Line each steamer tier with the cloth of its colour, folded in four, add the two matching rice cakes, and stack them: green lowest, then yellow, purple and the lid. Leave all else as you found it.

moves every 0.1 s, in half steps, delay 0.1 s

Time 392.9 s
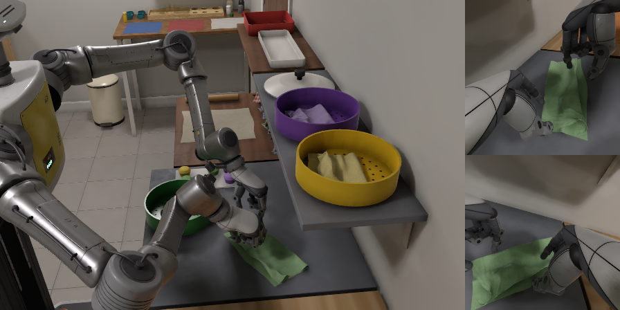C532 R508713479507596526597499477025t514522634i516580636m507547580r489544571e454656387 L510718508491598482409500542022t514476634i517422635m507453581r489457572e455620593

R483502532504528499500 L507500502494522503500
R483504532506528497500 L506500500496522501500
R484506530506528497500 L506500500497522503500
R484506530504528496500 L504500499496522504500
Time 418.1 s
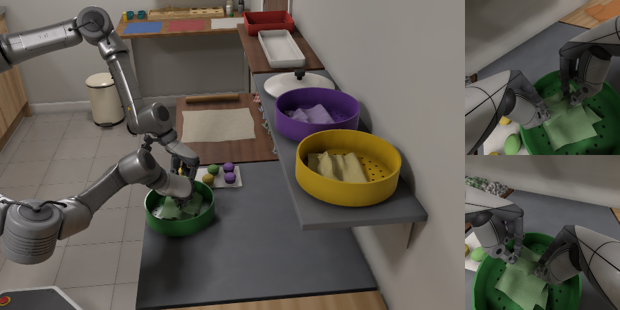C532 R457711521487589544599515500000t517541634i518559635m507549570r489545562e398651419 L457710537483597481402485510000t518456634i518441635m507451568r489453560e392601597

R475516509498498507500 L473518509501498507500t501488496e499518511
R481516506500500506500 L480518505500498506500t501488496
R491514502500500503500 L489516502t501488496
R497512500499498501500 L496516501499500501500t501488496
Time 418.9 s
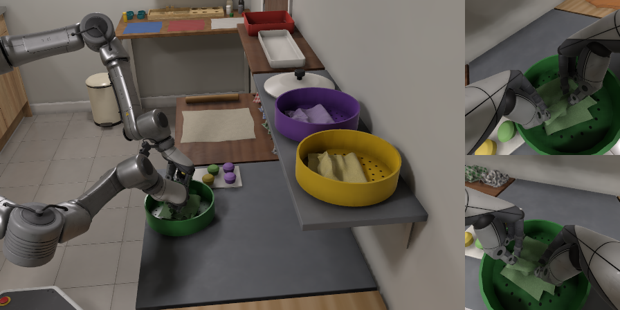C532 R452718523481588543598520500000t517541634i518559635m507549570r489545562e398654421 L452718538478596482403480510000t518456634i517441635m507451568r489453560e391607601

R497510500499500490500 L497512503498500491500t501488496
R500508500500500492500 L499510501498500491500t501488496
R499504499499500496500 Lt501488496
Lt501488496
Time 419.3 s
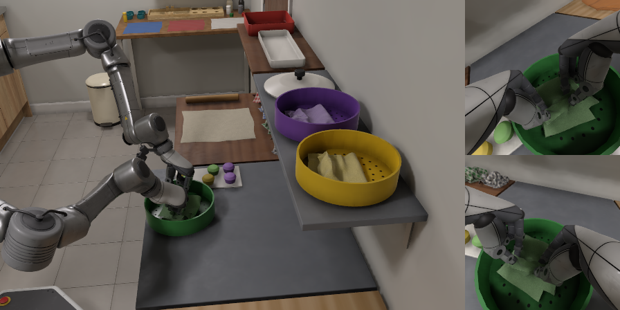C532 R452720523487590542599514500000t517541634i518559635m507549570r489545562e396657421 L453720538484597480402485511000t518456634i518441635m507451568r489453560e390614606

Lt501488496
Lt501488496
R496498501500502497500 L496498501500500497500t501488495
R490500501497504494500 L492500500502502493500t501488495
R484502501495506491500 L489502499503502489500t501488495
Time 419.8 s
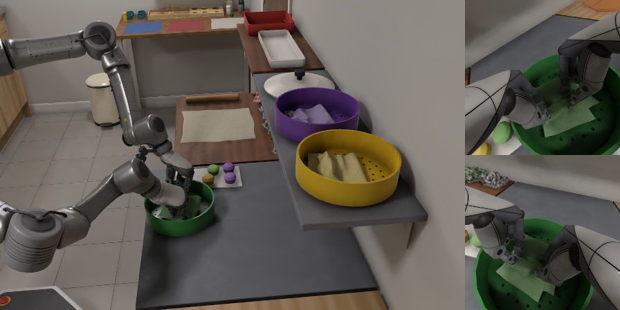C532 R452721523488590541599513500000t517541634i518559635m507549570r489545562e396658421 L453721538485597480401487511000t518456634i517441635m507451568r489453560e390616608

R483504499494508487500 L487504501505504488500t501488496
R483504499495506488500e496514504 L489504499503504489500t501488496
R489506499498504491500t501508498i501493498 L492506500502502490500t501488496
R494506500499502493500t501506499i501495499 L496506498500500492500t501488496
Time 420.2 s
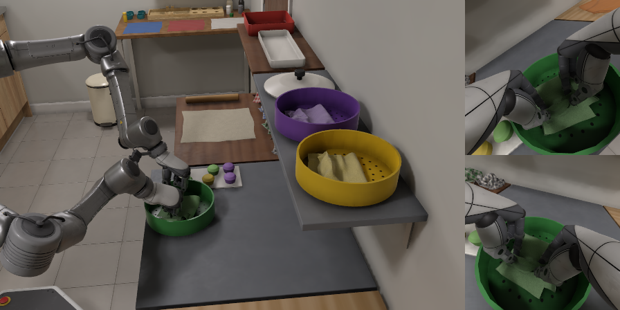C532 R449722522497592538600506495000t517541634i518559635m507549570r489545562e395661421 L451722539492598483401494513000t518456634i518441635m507451568r489453560e388620611

R494510500499500493500 L497508500499500493500t501488496
R494508500499498493500m500499501 L496506501497500494500t501489496
Rt500501499i500500499m500498503r500499503 L496504501t500496498i501506498m500502503r500502503
R494502500t500499500i500501500m500500505r500499506 Lt499502500i500500499m500504506r500501506
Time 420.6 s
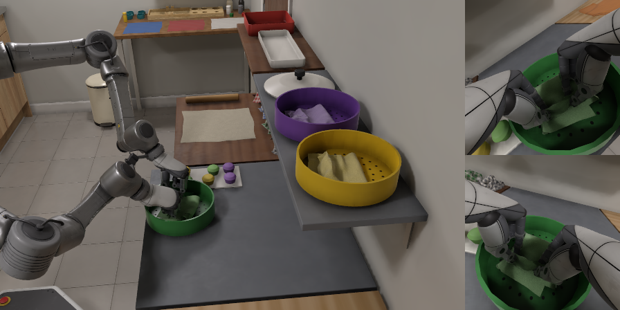C532 R449723523502593537600500495000t517542634i518559635m507548570r489545562e394664421 L451723538497598483401500513000t518456634i518441635m507451568r489453560e387625614

Rt499494500i499506500m500501506r500499506 L496502501t498509501i499493501m499502510r500504508
R494500500t499496500i499503500m500500505r500499506 L494502500t499506501i499496501m499500508r500502508
R494500500t499492500i499507500m500500503 Lt498510501i499493501m500499505
R493498501t499496500i499504500m499500502 L494500500i500498500m500500503
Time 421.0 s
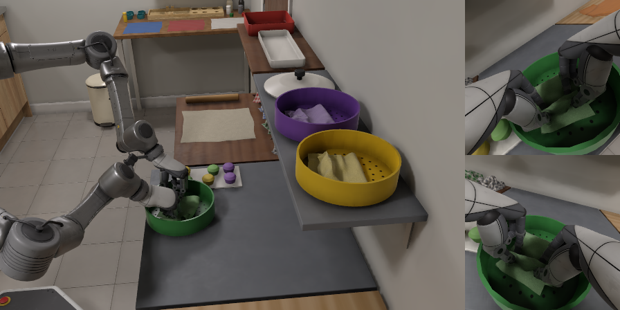C532 R448724523502593537600500495001t517538634i517563635m507548577r489544569e393664421 L450723539498598482401500513000t517460634i517436636m507454577r489457569e386626615

R493498501t499493500i499507500m499500502 L494500500t498511501i499494500m500500502
R494498500t499495500 L494500500t499507501i500497500
R494498500t499493500i499509500m500499501 Lt498509500i499494500
Rt499491500i499512500m500499501 Lt498511500i499491500
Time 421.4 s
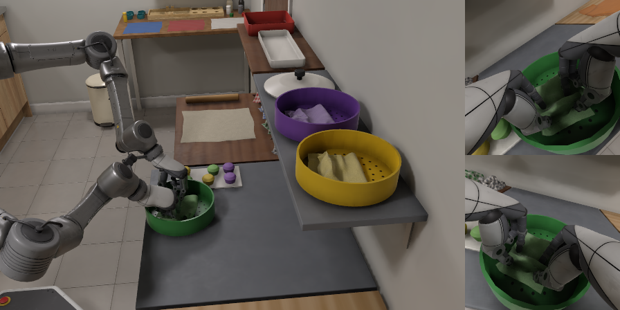C532 R447724523502593537600500495010t515532634i517569635m506548580r489543571e393665421 L450723539498598482401500513008t516467634i517433635m507453580r489457571e386626615

Rt499491500i499513500 Lt498512500
Rt499496500i499510500 L497500500i500493500
Lt499506500i500499500
R497500500t500505500i500499500
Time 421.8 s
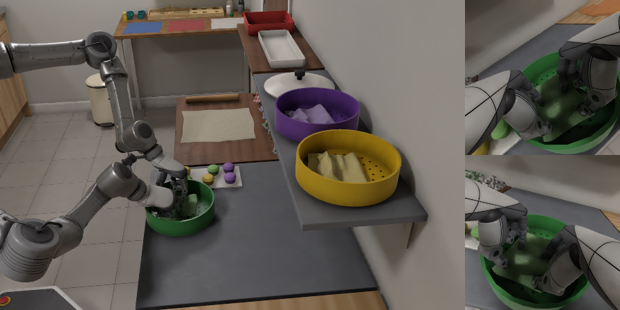C532 R447724523502593537600500495025t514523634i516582635m506547580r489543571e393665421 L450723539498598482401500513021t514476634i516425635m507453580r489457571e386626615

Rt501510498i501491499m500500497r500500498 Lt501493499i501507499m500500499r500500499
Rt501515497i502485498r500500497 L497500500t501486498i501511498m500500497r500500497
Rt501513497i502486498m500500496r500500497 Lt502482497i502514497m500500496
Rt500509498i501490498m500500497r500500497 Lt501487497r500500497
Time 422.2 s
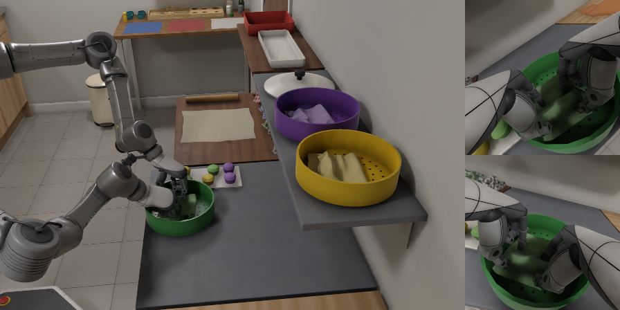C532 R447724523502593537600500495012t516532633i517575634m507547578r489543569e393665421 L449723539497598482401500513014t515472633i517430635m507453579r489457570e386626615

R500496500t499504500i500496500r500500497 Lt500493499m500500498r500500497
R500488500t498498501i499501501r500500499 L499488499t499500500i500499500r500500499
R500476500t498491502i499505502m500500502r500500503 L499478499t498507502i498493502m500500502r500500502
R499468499t497483502i499511502r500500505e506492503 L500468500t497514503i498485503r500500505e503470494
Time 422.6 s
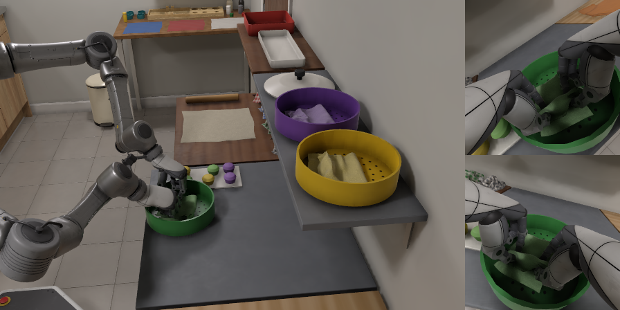C532 R447723523502593537600500495001t517540632i518567633m507547575r489543566e393665421 L449723538498598482401500513000t517460631i518439632m507453576r489457566e386626615

R499462499t497485502i499511501e511476498 L501462501t498513502
R498454491m500500502e513464491 L503454506i499491501m500500502
R498446483m500500502e511462485 L502446511m500500502
R497438470m500500503e504460472 L502438520
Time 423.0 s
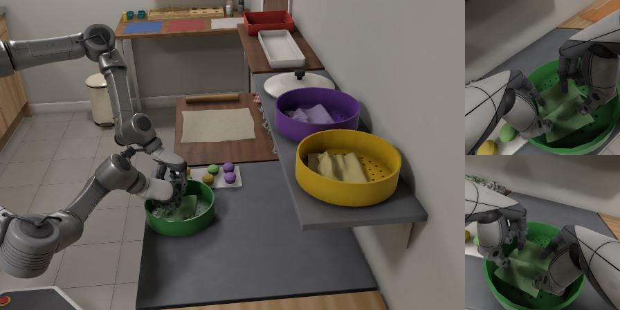C532 R447716522502593537600500495023t514523634i516579635m507547577r489543571e395660419 L450716539498598482401500513019t515474634i517425635m507453578r489457571e386618615

R496434463e502456463 L502434526
R496452471500500500500e500468473 L500452518
Re500488492
L499498501
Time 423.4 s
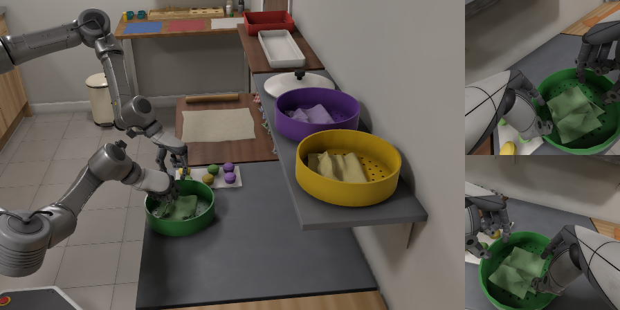C532 R447704516502593538600500494025t514522634i516580635m507546580r489543571e395652412 L451704543498598482401500513020t514475634i516423635m507454580r489457571e383607618

hold
hold
hold
R504488486493494498500t500498500i500501500 L502496520507494499500t499504500i500497500
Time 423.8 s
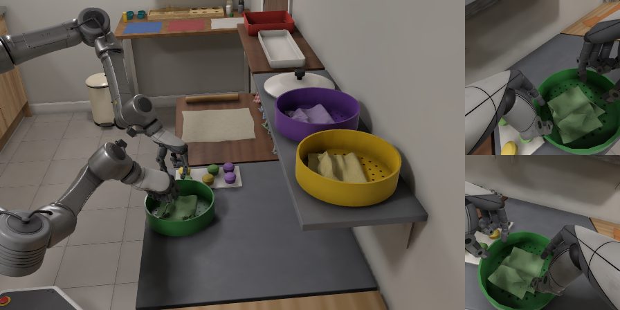C532 R447704516502593537600500494025t514522634i516580635m507546580r489543571e395652412 L451704543498598482401500513020t514475634i516423635m507454580r489457571e383607618

R513480472485488498500 L508498541514490498500t500503501i500498500
R522476464480486499500t500497500i500502500 L512500549517488498500t499505500i500495500
R524480464480486502500 L510502544516486499500t500501500i500498500
R526484463482486500500t500498500i500502500 L509504537516486499500t499504500i500496500
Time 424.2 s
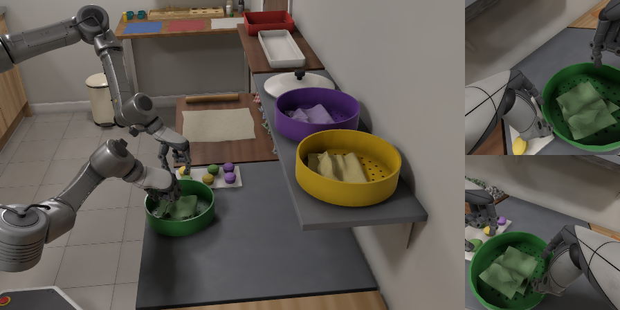C532 R449701511501596529600499501027t514520634i516581635m507547580r489543571e396645410 L453704550499599490400500507025t514478634i516420635m507453580r489457571e383605618

R528486459480486499500 L508504533516488499500t499506500i500494500
R531488456482482498500t500497500i500503500e505458493 L507506529510490499500i500494500
R535490455483478496500t500498500i500501500e502460490 L506510527506490500500t499504500
R538492455485476495500t500497500i500503500e500466492 L503520527503492500500
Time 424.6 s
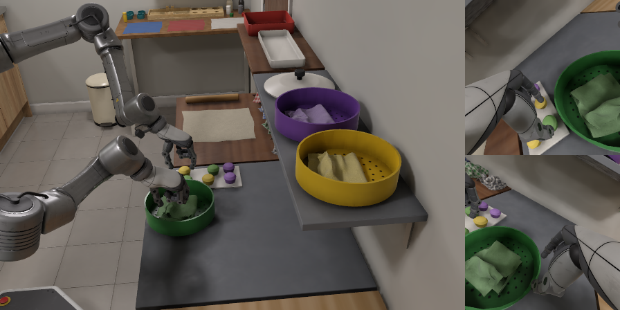C532 R456699502498599516599500512030t513518634i516583635m507547580r489543571e397636408 L455705558500600499400500498034t513484634i516414635m507453580r489457571e384603616

R542492451485476495500t500499500i500501500 L503524524501492499500
R545494451485476495500t500497500i500503500 L503528519500492500500e504524499
R545496451486478496500 L502530514500492500500e507528493
R528496469 L500518508e504518496
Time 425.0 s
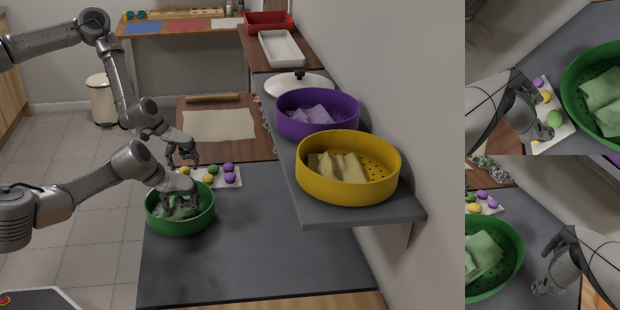C532 R465698491500600504595499530034t513516634i516586635m507547580r489543571e396629405 L456710563500600500400500492036t513486634i516413635m507453580r489457571e384607617

R509494489496496498500 Le503510497
L497498500
R496498501
hold
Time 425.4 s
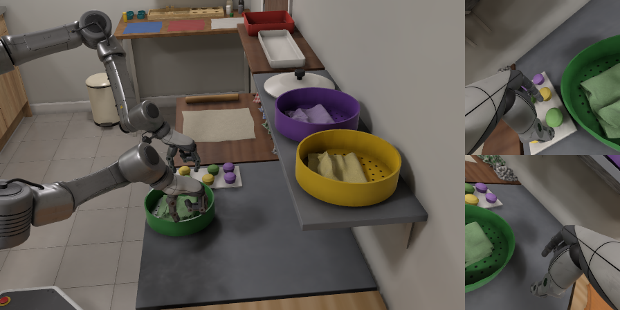C532 R469697487500600500593500536036t513514634i516587635m507547580r489543571e396627405 L457713564500600500401500490036t513486634i516413635m507453580r489457571e384609617

hold
R499500501
L499498501
hold
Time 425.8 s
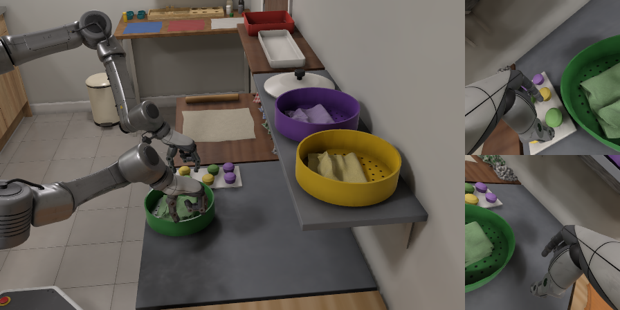C532 R469698487500600500594500535036t513514634i516587635m507547580r489543571e396627405 L457713564500600500401500490036t513486634i516413635m507453580r489457571e384609617

hold
hold
L499514499
L500528497
L500534497
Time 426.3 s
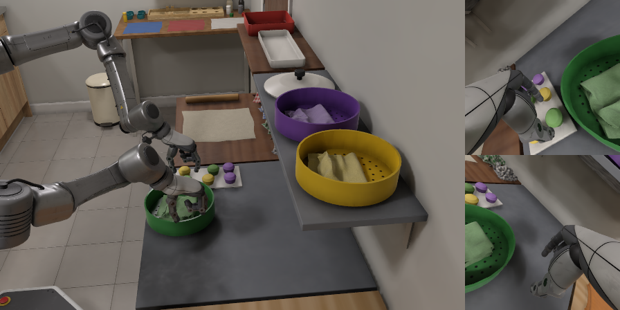C532 R469698487500600500594500535036t513514634i516587635m507547580r489543571e396627405 L457714564500600500401500490036t513486634i516413635m507453580r489457571e385610617

L500530497e508528490
L499524499e506522492
L497522500e506518492
L497520500
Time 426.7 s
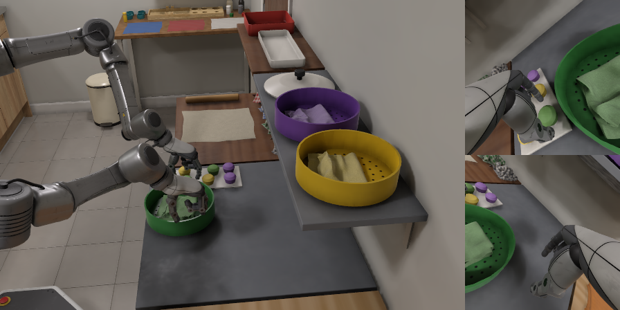C532 R469698487500600500594500535036t513514634i516587635m507547580r489543571e396627405 L457721563500600500400500490036t513486634i516413635m507453580r489457571e386616615

L499514501
L497510500
hold
hold
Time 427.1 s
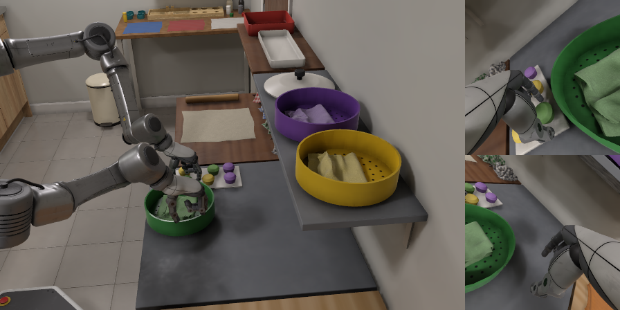C532 R469698487500600500594500535036t513514634i516587635m507547580r489543571e396627405 L457724564500600500400500490036t513486634i516413635m507453580r489457571e386618615

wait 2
Lt501497500i500502500
Lt501494500i500505500
hold
Li500505500
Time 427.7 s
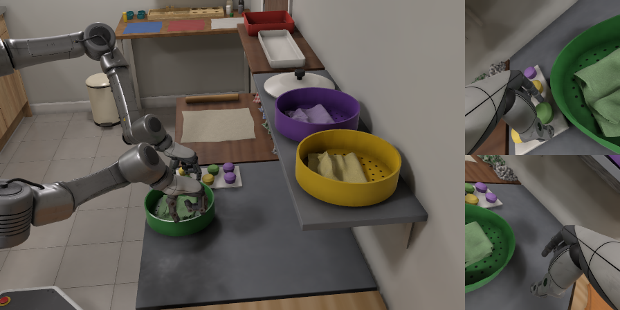C532 R469698487500600500594500535036t513514634i516587635m507547580r489543571e396627405 L457724563500600500401500490031t513482634i516416635m507453580r489457571e386618615

Lt500498500i500505500
Lt500498500i500505500
Lt501497500i500505500
Lt501496500i500505500
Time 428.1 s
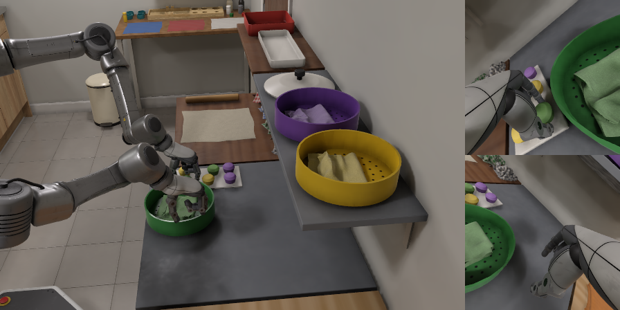C532 R469698487500600500594500535036t513514634i516587635m507547580r489543571e396627405 L457724563500600500401500490025t514479634i516422635m507453580r489457571e386618615

Lt501496500i500505500
Lt500501500i500501500
Lt500496499i500504499m500500499r500500499
Lt500496499m500500497r500500497
Lt500494499i500505499
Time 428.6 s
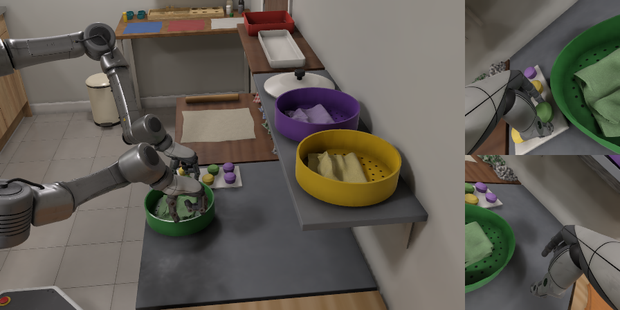C532 R469698487500600500594500535036t513514634i516587635m507547580r489543571e396627405 L457724563500600500401500490023t514478634i516424636m507454580r489457571e386618615

Lm500500497r500500497
Lm500500497r500499497
hold
hold
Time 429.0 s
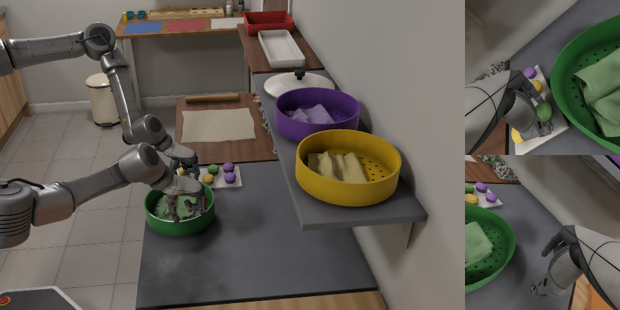C532 R469698487500600500594500535036t513514634i516587635m507547580r489543571e396627405 L457724563500600500401500490020t514476634i516425635m507453575r489456566e386618615

L499488501
L499478501
L497472500
L496470498t500497500m500499499r500500499
